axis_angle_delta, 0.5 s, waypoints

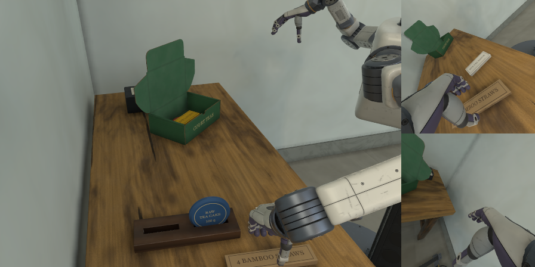R 492 -251 278, 17 0 -99, 99 -1 17, 96, tips 15 -12 123, 21 106 124, 4 106 125, -13 107 122, -28 104 102. L 165 620 56, 0 0 -100, -67 75 0, 61, tips 15 -9 124, 21 -85 125, 4 -86 125, -13 -84 122, -27 -84 111. Base. Camera 42 1093 607, 47 -72 -51, -84 -55 0

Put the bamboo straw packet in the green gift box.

right position: 0.0 0.1 0.0; thumb: 0.0 0.0 0.0; index: 0.0 0.0 0.0; middle: 0.0 0.0 0.0; ring: 0.0 0.0 0.0; little: 0.0 0.0 0.0
left position: 0.1 0.2 -3.8; rotation: 0.59 0.39 0.71 0.7; gripper: 4.7; thumb: 0.0 -0.8 0.0; index: 0.0 0.8 0.0; middle: 0.0 0.7 0.0; ring: 0.0 0.9 0.0; little: -0.1 0.3 -0.2
base: 0.0 0.0 0.0
